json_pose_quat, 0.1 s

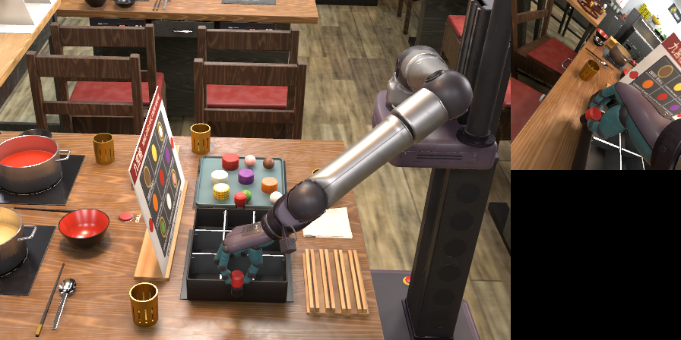R 493 487 95, 10 0 -99, 99 -8 10, 21, tips 14 28 124, 24 63 126, 6 64 125, -10 42 56, -22 42 51. Base. Camera 473 1589 1060, -1 -84 -54, -100 -1 3
{"arm": {"position": [0.493, 0.487, 0.095], "rotation": [0.035, 0.735, 0.676, 0.036], "gripper": 0.021, "thumb": [0.014, 0.028, 0.124], "index": [0.024, 0.063, 0.126], "middle": [0.006, 0.064, 0.125], "ring": [-0.010, 0.042, 0.056], "little": [-0.022, 0.042, 0.051]}, "base": [0.000, 0.000, 0.000]}

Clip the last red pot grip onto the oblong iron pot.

{"arm": {"position": [0.493, 0.488, 0.087], "gripper": 0.006, "thumb": [0.018, 0.059, 0.112], "index": [0.021, 0.045, 0.120], "middle": [0.006, 0.050, 0.119], "little": [-0.021, 0.041, 0.051]}}
